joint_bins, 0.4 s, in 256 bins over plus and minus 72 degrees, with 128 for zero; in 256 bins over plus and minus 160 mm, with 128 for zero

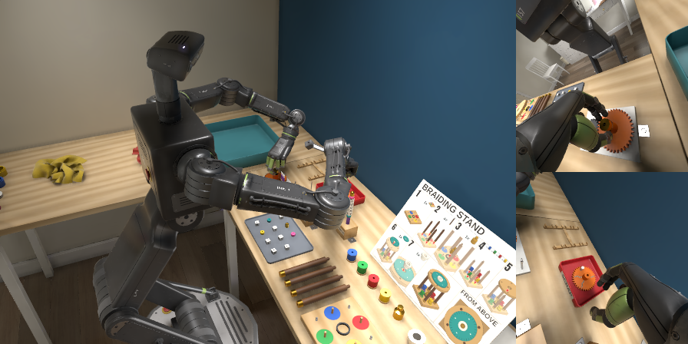R joints 75 33 -81 90 60 -58 30, 575 -77 137, 0 0 -100, 86 51 0, 40, tips 15 19 124, 23 74 126, 6 75 125, -10 40 66, -22 39 60. L joints 84 30 -106 66 -55 90 56, 456 180 69, -1 0 -100, 91 42 -1, 27, tips 15 -26 125, 24 -68 125, 6 -67 125, -10 -40 66, -21 -39 59. Torso joints 422. Base. Camera -183 -1013 983, 35 75 -57, 90 -43 -1

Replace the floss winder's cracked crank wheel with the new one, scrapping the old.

128 128 128 128 128 128 128 108 128 128 128 128 128 128 128 128 128 128 128 128 128 128 128 127 144 130 144 133 99 167 72 128 128 128 128 128 128 128 128 128 128 128 128 128 128 128 128 128 128 128
